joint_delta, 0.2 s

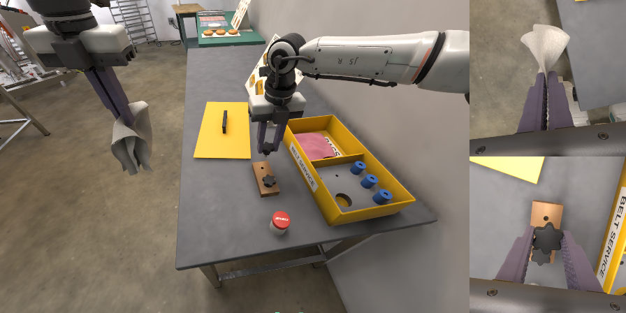R joints 103 21 -106 79 -76 81 46, 526 -100 127, 1 0 -100, 15 -99 0, 38. L joints 124 44 -107 92 114 -97 49, 469 243 273, 0 0 -100, 5 -100 0, 4. Torso joints 386. Base. Head 0 48. Camera 149 0 503, 67 0 -74, 0 -100 0

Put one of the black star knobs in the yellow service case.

R524557501538506518519462 L500500500500500500501496 B500500500
